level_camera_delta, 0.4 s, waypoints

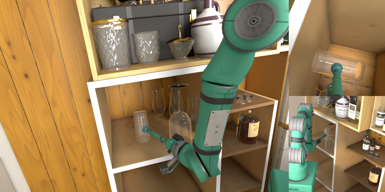R -37 368 642, -56 4 83, -34 -92 -19, 0. Camera 435, -3 31 95, 99 11 0

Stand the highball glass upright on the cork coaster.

R497482504494502510500
